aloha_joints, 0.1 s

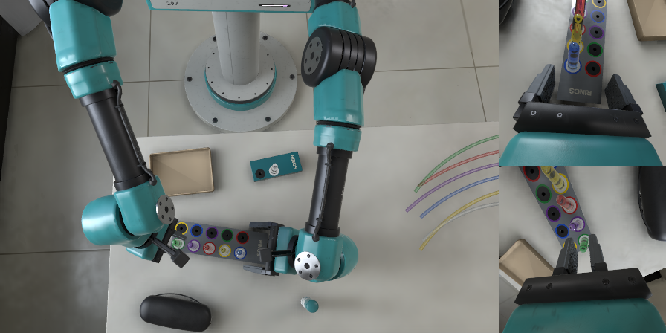R joints -9 62 60 2 49 -63, 815 -91 71, 15 39 -91, 94 -35 0, 22. L joints 0 77 32 36 79 75, 818 86 27, -9 -82 -57, -99 12 -1, 84. Camera 853 83 913, -24 -2 -97, -3 100 -1
[-0.005, 1.350, 0.558, 0.623, 1.385, 1.306, 0.89, -0.162, 1.084, 1.053, 0.037, 0.849, -1.100, 0.23]

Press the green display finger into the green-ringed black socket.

[-0.004, 1.348, 0.559, 0.623, 1.384, 1.306, 0.89, -0.159, 1.092, 1.055, 0.038, 0.839, -1.104, 0.23]
